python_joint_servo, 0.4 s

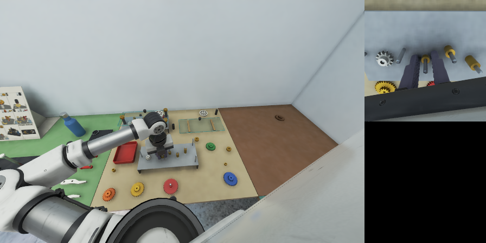R joints -55 92 90 138 88 89 105, 555 -78 59, 0 0 -100, -13 -99 0, 22. Torso joints 557. Base. Camera 243 -35 591, 64 -31 -71, -43 -90 0
arm.servo_j([-0.962, 1.604, 1.568, 2.406, 1.544, 1.549, 1.832])
arm.gripper.move(0.022)
torso.move(0.557)
base.move(0.000, 0.000, 0.000)

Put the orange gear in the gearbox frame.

arm.servo_j([-1.017, 1.658, 1.422, 2.410, 1.399, 1.605, 1.872])
